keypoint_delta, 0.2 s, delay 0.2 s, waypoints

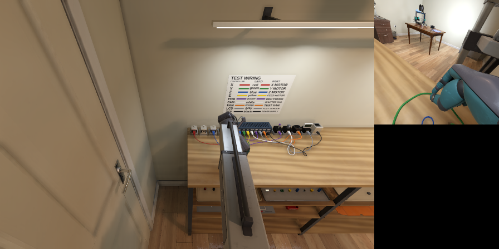R 332 717 623, 41 91 12, 28 1 -96, 0, tips 14 39 122, 18 51 120, 7 32 70, -8 28 64, -17 31 56. Base. Camera 1704, 0 64 77, 100 0 0

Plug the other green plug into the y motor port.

R542533490493505493491505492t506536479i507469481m500500500r500500499l501500502 B500501500
